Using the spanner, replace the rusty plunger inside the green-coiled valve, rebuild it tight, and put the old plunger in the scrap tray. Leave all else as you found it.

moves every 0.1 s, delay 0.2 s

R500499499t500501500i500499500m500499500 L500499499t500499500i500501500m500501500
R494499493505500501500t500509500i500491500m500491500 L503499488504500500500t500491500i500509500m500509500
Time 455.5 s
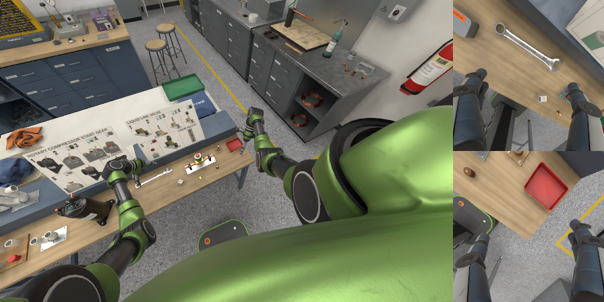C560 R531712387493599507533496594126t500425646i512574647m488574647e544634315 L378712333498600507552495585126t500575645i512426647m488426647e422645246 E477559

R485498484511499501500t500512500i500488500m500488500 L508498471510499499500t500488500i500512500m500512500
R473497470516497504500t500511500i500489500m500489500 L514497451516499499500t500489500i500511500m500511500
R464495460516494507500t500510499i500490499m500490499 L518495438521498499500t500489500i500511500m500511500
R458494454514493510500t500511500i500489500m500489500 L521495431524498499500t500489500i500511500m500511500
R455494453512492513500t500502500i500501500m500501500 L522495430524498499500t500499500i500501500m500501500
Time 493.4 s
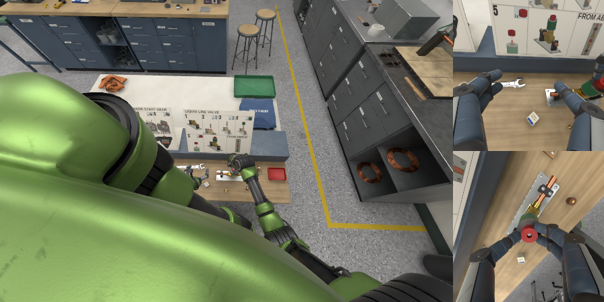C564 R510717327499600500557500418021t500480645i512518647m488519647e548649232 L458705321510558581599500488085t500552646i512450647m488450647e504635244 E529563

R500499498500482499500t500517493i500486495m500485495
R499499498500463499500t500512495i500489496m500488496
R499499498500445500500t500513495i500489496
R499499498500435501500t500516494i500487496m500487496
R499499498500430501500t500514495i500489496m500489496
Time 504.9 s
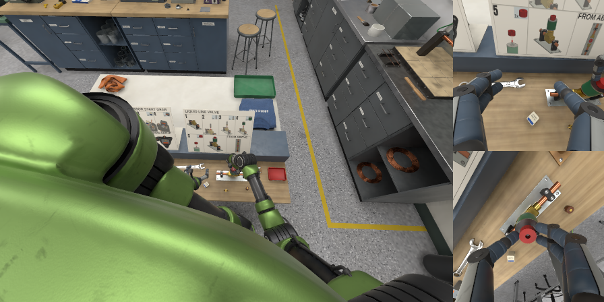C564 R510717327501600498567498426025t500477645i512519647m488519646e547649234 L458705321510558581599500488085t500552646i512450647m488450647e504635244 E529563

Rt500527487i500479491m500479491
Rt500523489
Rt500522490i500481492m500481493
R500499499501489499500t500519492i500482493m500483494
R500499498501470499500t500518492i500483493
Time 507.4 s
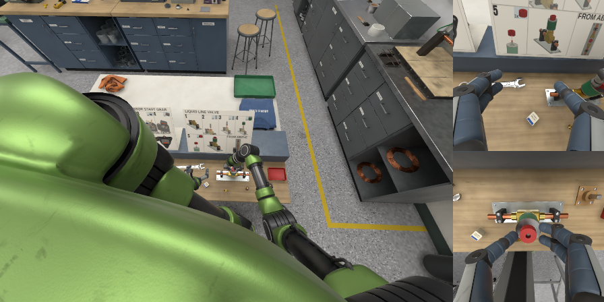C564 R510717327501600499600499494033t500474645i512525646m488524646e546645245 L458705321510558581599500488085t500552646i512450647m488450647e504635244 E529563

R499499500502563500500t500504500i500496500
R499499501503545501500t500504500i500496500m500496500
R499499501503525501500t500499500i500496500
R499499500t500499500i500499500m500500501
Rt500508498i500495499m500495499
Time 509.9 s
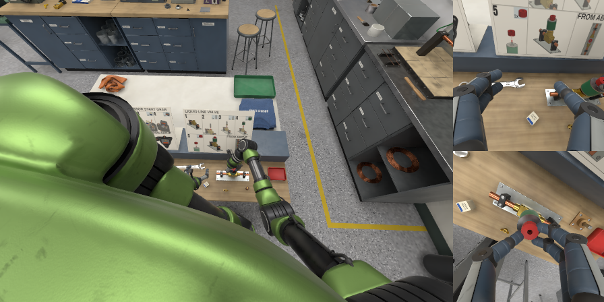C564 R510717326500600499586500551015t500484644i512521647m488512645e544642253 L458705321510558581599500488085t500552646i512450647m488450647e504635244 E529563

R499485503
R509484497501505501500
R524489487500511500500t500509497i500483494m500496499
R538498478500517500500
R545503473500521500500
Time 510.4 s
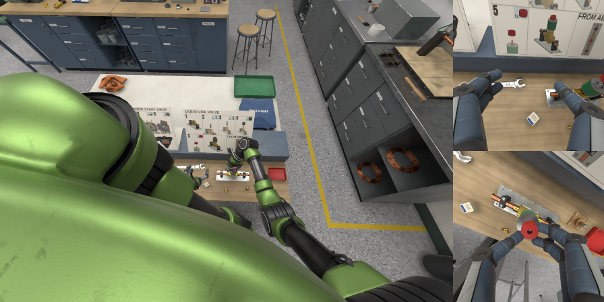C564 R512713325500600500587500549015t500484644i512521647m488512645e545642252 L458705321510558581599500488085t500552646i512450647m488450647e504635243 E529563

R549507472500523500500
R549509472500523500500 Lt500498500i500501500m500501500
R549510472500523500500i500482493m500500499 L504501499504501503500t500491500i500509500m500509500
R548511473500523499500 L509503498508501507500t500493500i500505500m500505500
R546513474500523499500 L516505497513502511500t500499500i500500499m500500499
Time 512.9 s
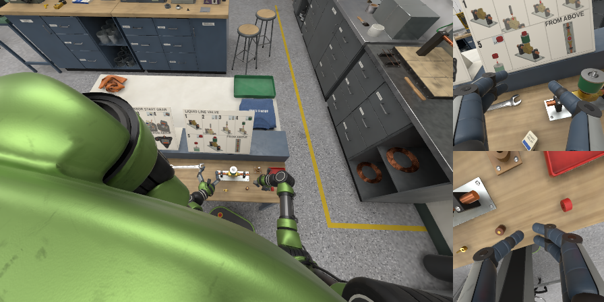C564 R554734304499600500595500470018t500482646i512517647m488517647e554651218 L474710322509530595594530481066t500542645i512459647m488459647e499629226 E529563

R537514501500482500500 L498517561496517487500
R532512500500484499500 L514509562494516489500
R524508500500488499500 L534501554493512492500
R517506499500492499500 L550496544493509495500
R510503499500495500500 L561492529492504497500
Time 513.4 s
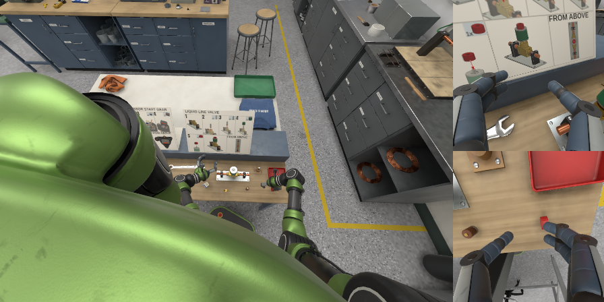C564 R570740303500600500600500494050t500466646i512532647m488533647e559650227 L474718344536531588591512459066t500542645i512459647m488459647e473646240 E529563

R506502498500497500500 L567489516492501498500
L568484501491497499500
R502500499 L564482487491495500500
L551483466490493502500
L535487449490493503500
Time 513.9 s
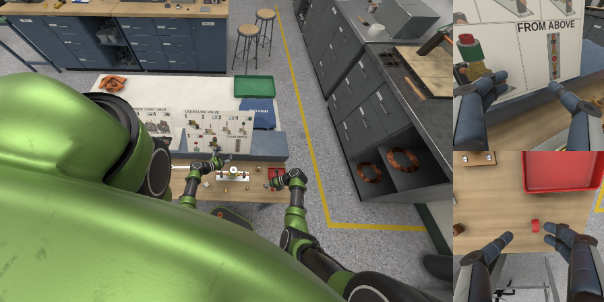C564 R573741303500600500600500501050t500466646i512533647m488533647e560649231 L499714354539540583589504456066t500542645i512459647m488459647e455648243 E529563

L517495437489495503500
L504504435490498502500
R499500499 L497517447492499501500
L496527463494500501500
L497532481
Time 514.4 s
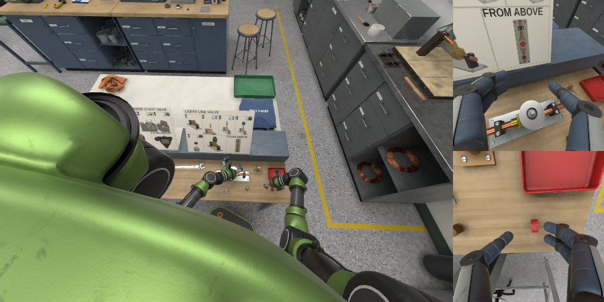C564 R573741304500600500600500501050t500466646i512533647m488533647e561649232 L511713333531554578592501462066t500542645i512459647m488459647e435642234 E529563

L498531491
L499524497
L500516499
L499509499
L499506498
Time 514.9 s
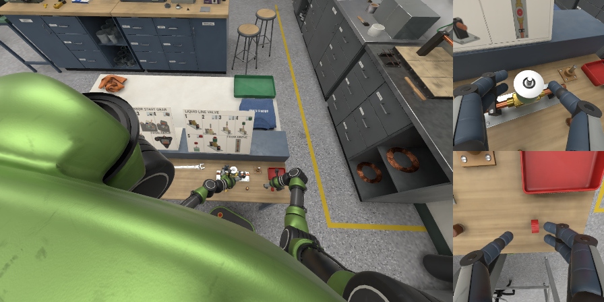C564 R573741303500600500600500501050t500466646i512533647m488533647e561649231 L510724326531557576592500462066t500542645i512459647m488459647e431642236 E529563

hold
hold
hold
hold
hold
hold
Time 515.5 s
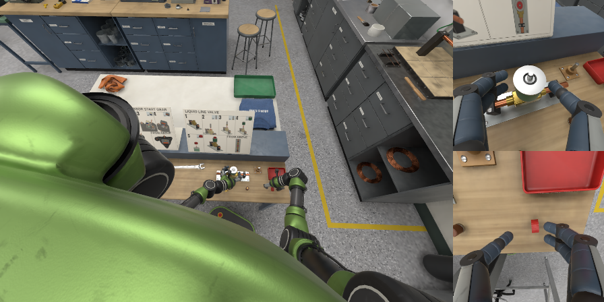C564 R573741303500600500600500501050t500466646i512533647m488533647e561649232 L510727326531557576592500462066t500542645i512459647m488459647e432643238 E529563

hold
R499500500
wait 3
R499505499
R499512498
R498517498
R497517499
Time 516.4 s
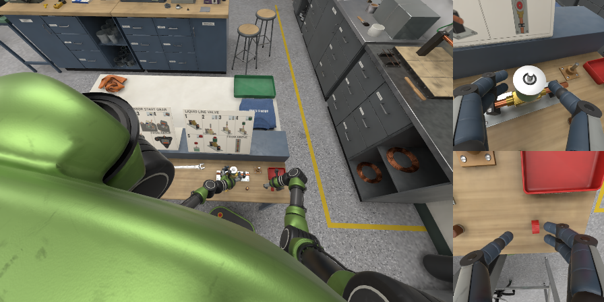C564 R573742304500600500600500501050t500466646i512533647m488533647e561649232 L510727326531557576592500462066t500542645i512459647m488459647e432643238 E529563

R494511499
R492504499
R491499499
R491497499
R491497498
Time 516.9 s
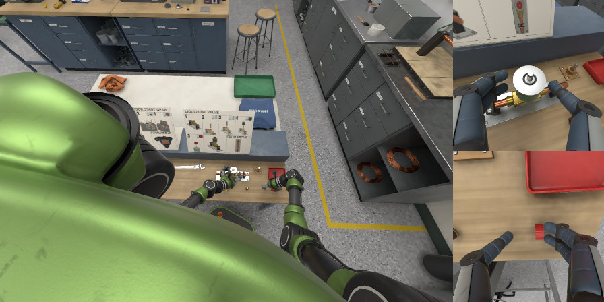C564 R571747303500600500600500501050t500466646i512533647m488533647e561648234 L510727326531557576592500462066t500542645i512459647m488459647e432643237 E529563

R491497499
R493495499
R495492499
R497491499
R498492499
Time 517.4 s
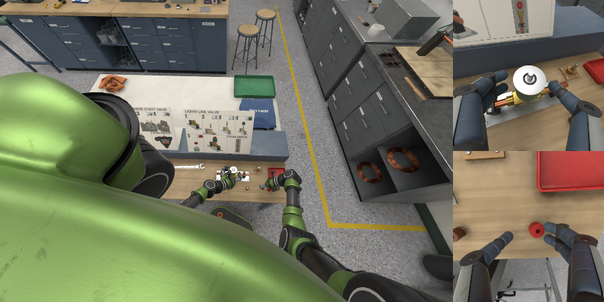C564 R568746303500600500600500501050t500466646i512533647m488533647e560649233 L510727326531557576592500462066t500542645i512459647m488459647e432643238 E529563

R499494499
hold
hold
hold
Lt500496500i500504500m500504500
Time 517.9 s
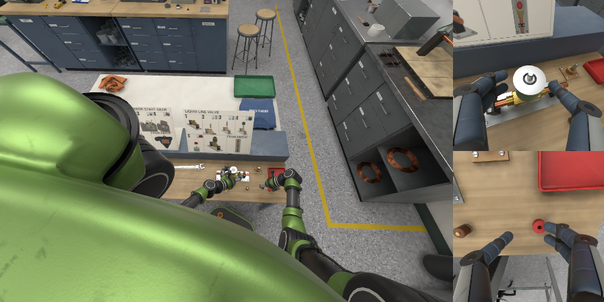C564 R567743303500600500600500501050t500466646i512533647m488533647e559649231 L510727326531557576592500462066t500542645i512459647m488459647e432643238 E529563

Lt500488500i500512500m500512500
Lt500488500i500512500m500512500
Lt500489500i500512500m500512500
Lt500491498i500507499m500507499
Lt500479493i500516496m500516496
L500498499t500474490i500518494m500519494
L499489499t500477492i500517495m500518495
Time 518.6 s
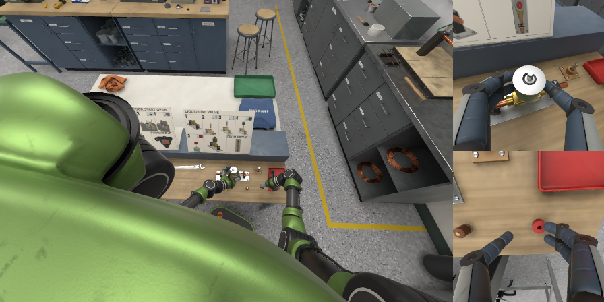C564 R567743303500600500600500501050t500466646i512533647m488533647e559649231 L510727326531557576592500462041t500530646i512472647m488471647e432643238 E529563

L499477499i500518495m500519495
L499467499t500479493i500517495m500518495
L499461499
L502458504499500499500t500480494i500516496
R500498500501500500500t500504500i500496500m500495500 L505459511497500498500m500517496
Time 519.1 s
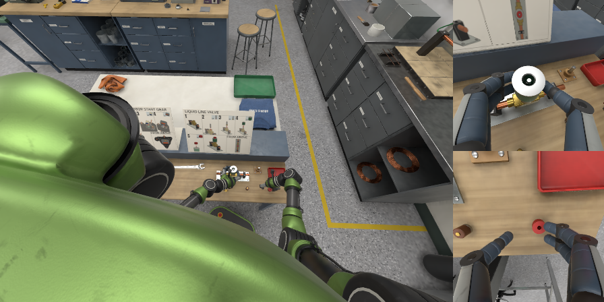C564 R567743303500600500600500501050t500466646i512533647m488533647e559649230 L510721326531558576592500462038t500527644i512473646m488472646e430641235 E529563

R498493502505498501500t500505500i500495500 L510466528492500496500i500515496
R497488504510495503500t500505500i500495500m500494500 L511477543487501495500t500481494
R495484505515492504500t500502500i500499500m500498500 L499490550482501496500
R494481507518490505500t500506499i500495499m500495499 L482502546479501497500
R493479507519489505500t500503499i500498499m500497499 L462513533479501498500
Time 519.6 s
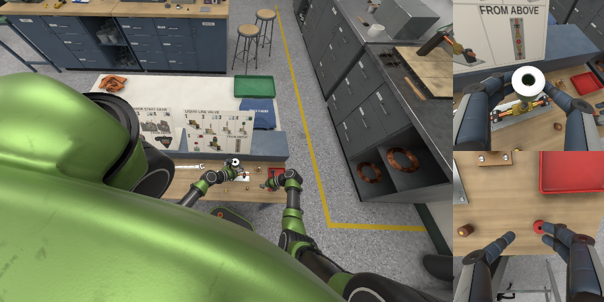C564 R567742304499600505600501503042t500470646i512529647m488529647e559650229 L513707334534562571592494462038t500527644i512473646m488472647e435642233 E529563

R493478507520489506500t500508498i500494499m500493499 L448520519481500498500t500482495i500514496m500516495
R493478507520489506500t500499500i500500501m500501500 L441525507485498498500
R493479507520489506500t500498501 L439526500490495497500
R493479508520489506500 L439526497495491497500
R493479508520489506500i500501500 L439525496500488497500
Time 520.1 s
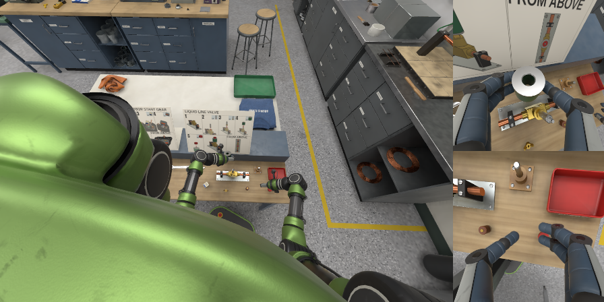C564 R564733308488595530598506519030t500476644i512524646m488523646e556651220 L498712347537578551591479465038t500527645i512473646m488472646e454648242 E529563

R494479509520489506500 L439524497504484499500
R494479509520489506500 L439523497507482502500
R494479508519489506500 L440521497508480504500
R493479508519489506500 L442518497509479506500
R493480508519489505500 L443515496509479508500
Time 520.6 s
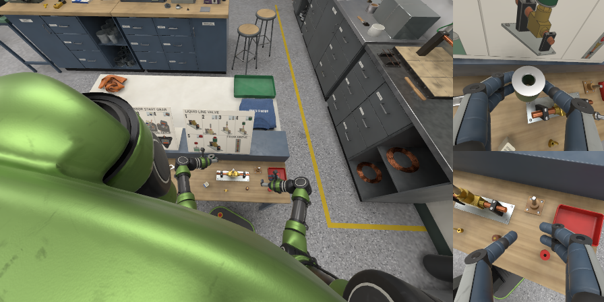C564 R561724312474581553593506536036t500473646i512526647m488526646e555651217 L472723347531577556595475481038t500527645i512473646m488472646e464648245 E529563

R494481508519490505500 L444513494508479509500
R495483506516492505500 L445511492508479510500
R497487505512494504500 L445508489507479511500
R498492502507496502500 L446506486506478511500
L447504483506478510500
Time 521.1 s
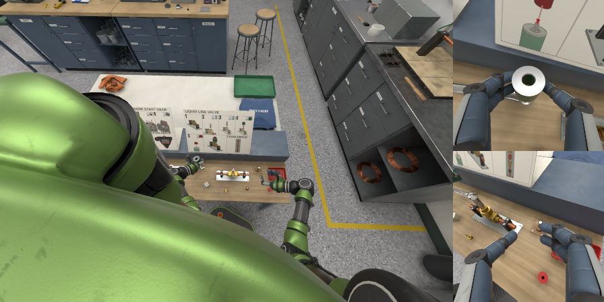C564 R558716317459562567586501551036t500473646i512526647m488526646e556651218 L448729346505571571599485507038t500527645i512473646m488472646e472647247 E529563

L447502481506478509500
R499499499 L449500478505478509500
L454503477504479508500
L461506478504482507500
L471508482503486505500
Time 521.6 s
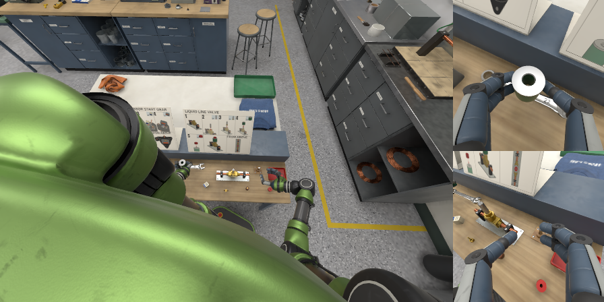C564 R558714317456557569584500554036t500473646i512526647m488526646e556651219 L424731340474563573593496536038t500527645i512473646m488472646e479647251 E529563

L481509487502490503500
L488507492501494502500
L493505495
L496503497500498501500
hold
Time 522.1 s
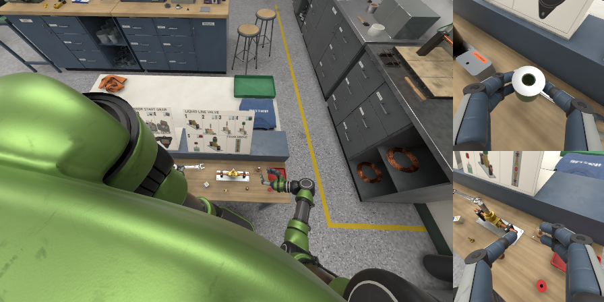C564 R558714317456557569584500554036t500473646i512526647m488526646e556651219 L412734333457558569585500553038t500527645i512473646m488472646e480647255 E529563

hold
hold
hold
hold
L494502493500495500500
L487505487501489500500
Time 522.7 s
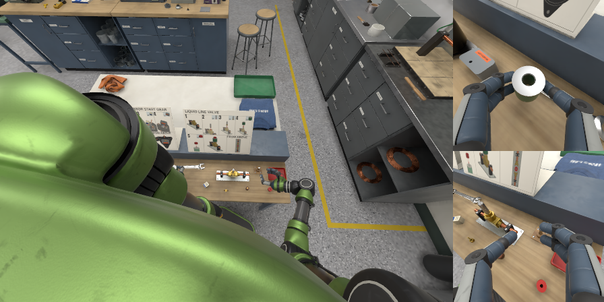C564 R558714317456557569584500554036t500473646i512526647m488526646e556651219 L411735333455558568584500555038t500527645i512473646m488472646e480647255 E529563

L481508481501484500500
L477510478500481500500
L475511476500479500500
L474512476500479500500
L475513477500479500500
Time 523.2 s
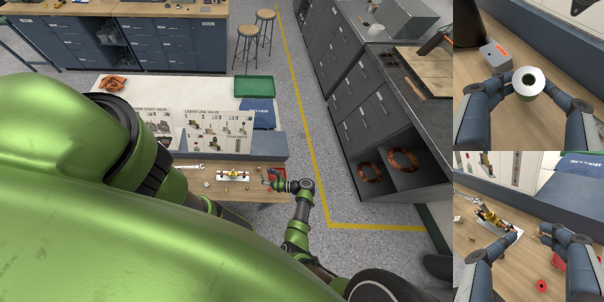C564 R558714317456557569584500554036t500473646i512526647m488526646e556651219 L404738327444557560573500569038t500527645i512473646m488472646e481647256 E529563

L477515479500481500500
L484517484500486500500
L491518490
L497516495
L499512498
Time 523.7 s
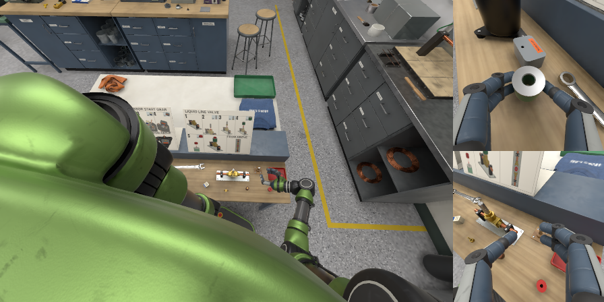C564 R558714317456557569584500554036t500473646i512526647m488526646e556651219 L395745318430557543552500585038t500527645i512473646m488472646e478648259 E529563

L500507499
hold
hold
hold
Lt500487497i500511498m500512497
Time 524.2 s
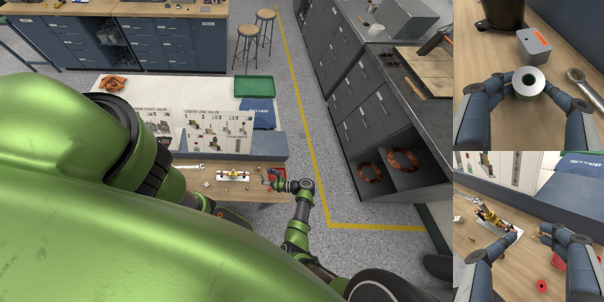C564 R558714317456557569584500554036t500473646i512526647m488526646e556651219 L395749318430557542551500586038t500527645i512473646m488472646e474649260 E529563

Lt500495499i500504499m500504499
Lt500501500i500499500m500499500
Lt500502500i500498500m500498500
Lt500503500i500497500m500497500
Lt500504500i500496500m500496500
L500500499t500509500i500492500m500492500
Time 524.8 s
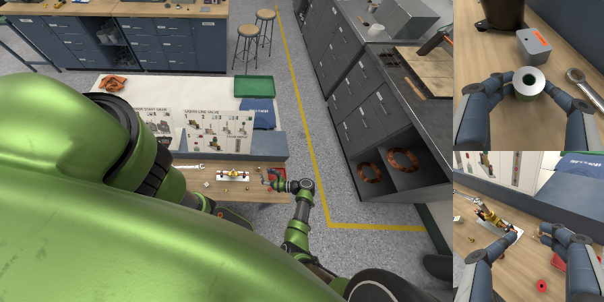C564 R558714317456557569584500554036t500473646i512526647m488526646e556651219 L395749318430557542551500586043t500530645i512471646m488470646e474649260 E529563

hold
hold
Li500497500m500498500
L499497499
L499482499
L500466500499501500500
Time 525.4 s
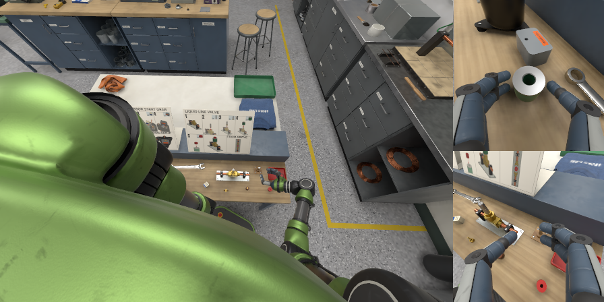C564 R558714317456557569584500554036t500473646i512526647m488526646e556651219 L395749318430557542551500586059t500539645i512463646m488462646e474649260 E529563

L501461502497506501500
L501467504493512502500
L500479504491517503500
L499489505489520503500t500496500i500504500m500504500
L500495505488521502500t500495500i500505500m500505500
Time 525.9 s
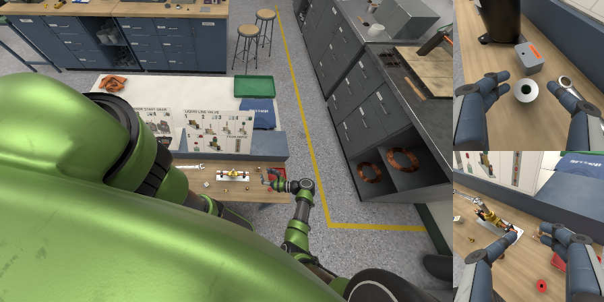C564 R558714317456557569584500554036t500473646i512526647m488526646e556651219 L395738319432558544556503583060t500539645i512462646m488462646e482647258 E529563

L499498506488522502500
L499499506488522502500t500495500i500505500m500505500
L500499506489522502500t500496500i500503500
L501499506489522502500t500487497i500510498m500510498
L500499507488521503500t500497500i500503500m500503500
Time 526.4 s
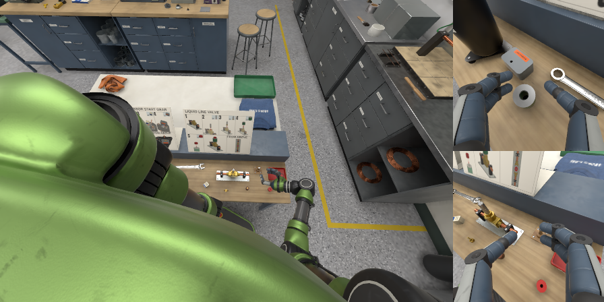C564 R558714317456557569584500554036t500473646i512526647m488526646e556651219 L395735322444563553578518561050t500534645i512467646m488467646e480648259 E529563

L500499507488521503500t500502501i500500501m500499501
L500499507488521503500m500496501
L500499507488522502500i500498500
L500499507488522502500t500501500
L499499507489522502500
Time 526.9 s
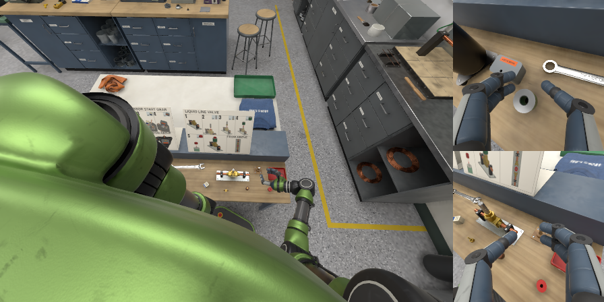C564 R558714317456557569584500554036t500473646i512526647m488526646e556651219 L396735325458571557591529530043t500531645i512471647m488470647e474649260 E529563

L500499507489522503500
L500499507488521503500
L500498508488521503500
L500498508488521502500
L500499508488522502500
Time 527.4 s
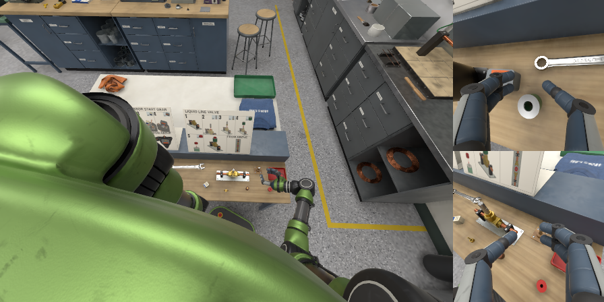C564 R558714317456557569584500554036t500473646i512526647m488526646e556651219 L396735328473579555593535495045t500531645i512470646m488469647e465650262 E529563

L501499508488522502500
L501499508489522502500
L501498508489521503500
L501499508489521503500
L501499507488522503500
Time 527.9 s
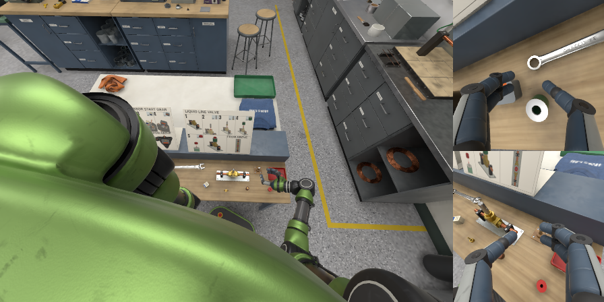C564 R558714317456557569584500554036t500473646i512526647m488526646e556651219 L397735332486587547585535460045t500531645i512470646m488469647e457651267 E529563

L500498508488522502500
L501499508488522502500
L501499508488521503500
L501499508488521503500
L501498508488521503500
